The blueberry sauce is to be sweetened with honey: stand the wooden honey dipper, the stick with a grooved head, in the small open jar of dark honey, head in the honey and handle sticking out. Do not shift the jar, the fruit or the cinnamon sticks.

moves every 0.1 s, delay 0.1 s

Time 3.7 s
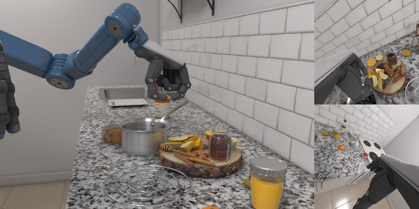C512 R428530366499600500583500444136t521485675i530648677m506649678r482650673l460647646e318460308 L513546473506600495410504456003t525452654i526418657m509438605r486443593l470445584e408527542

L516514465500483499500t500498501i500500499m500500501r500500501l500499500
L515519466499484498500t500498500i500501499m500500501r500500501
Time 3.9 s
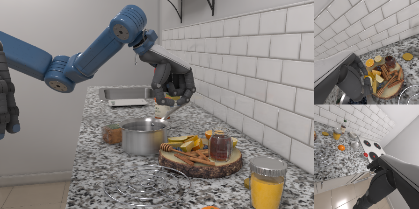C512 R428530366499600500583500444136t521485675i530648677m506649678r482650673l460647646e318460308 L517549466507600496416503445000t525449653i526422655m509438603r486443592l470444583e411529531

L514524467499484498500t500501502i499496502l500500501
L511530472500484498500i500498501m499500500e505502450
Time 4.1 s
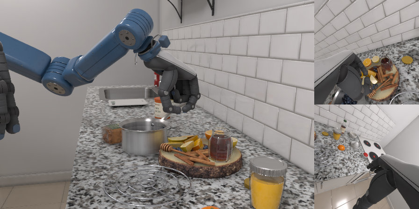C512 R428530365499600500583500444136t521485675i530648677m506649678r482650673l460647646e318460308 L520553459508600495423503436000t525449654i526420655m509438605r486443594l470444584e413530520

L507534476500485498500m499500500e502502456
L504534484500487498500
